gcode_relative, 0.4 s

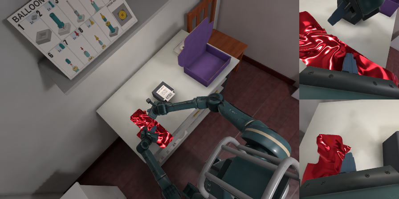R 678 -74 56, 62 18 -76, 29 -96 1, 0. L 577 -16 16, 32 -73 -60, -92 -40 -1, 0. Base. Camera 162 118 1247, 43 -19 -88, -71 -67 -20

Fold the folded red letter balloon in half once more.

T1 G91 G1 X0.1 Y0.2 Z1.3 A0.0 B0.0 C0.0 S0.4
T2 G91 G1 X0.8 Y0.1 Z1.1
